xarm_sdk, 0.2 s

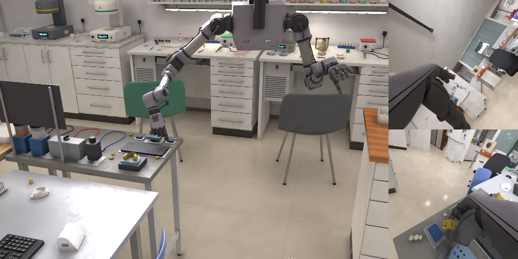R 396 -510 39, -11 22 -97, 98 21 -6, 8, tips 15 30 124, 22 63 125, 5 43 67, -12 41 59, -27 39 53. L 559 337 376, 80 19 -57, -60 25 -76, 96, tips 15 12 123, 26 -105 124, 5 -106 125, -16 -106 122, -40 -102 103. Base. Camera 2367 -212 958, -91 -6 -40, -6 100 -3
right.set_servo_cartesian([395.6, -509.7, 39.4, -176.4, -13.8, 101.4])
right.set_gripper_position(72)
right.move_thumb(15.0, 30.2, 124.0)
right.move_index(21.9, 63.4, 125.4)
right.move_middle(5.0, 43.4, 67.0)
right.move_ring(-11.5, 40.9, 59.0)
right.move_little(-27.4, 38.7, 53.3)
left.set_servo_cartesian([558.7, 337.4, 376.3, -127.1, 18.2, -90.1])
left.set_gripper_position(850)
left.move_thumb(15.0, 12.0, 123.1)
left.move_index(25.9, -105.4, 124.4)
left.move_middle(5.0, -106.2, 125.3)
left.move_ring(-16.1, -106.3, 121.7)
left.move_little(-39.7, -102.0, 103.2)
base.move(0.0, 0.0, 0.0)

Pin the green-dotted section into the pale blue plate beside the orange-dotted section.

right.set_servo_cartesian([390.0, -505.3, 39.1, -176.9, -14.4, 91.9])
right.set_gripper_position(0)
right.move_thumb(16.0, 34.6, 122.9)
right.move_index(22.0, 58.1, 124.1)
right.move_middle(5.0, 43.4, 67.5)
right.move_ring(-11.4, 40.5, 59.7)
right.move_little(-27.2, 38.8, 53.2)
left.set_servo_cartesian([558.7, 337.5, 376.4, -127.1, 18.2, -90.0])
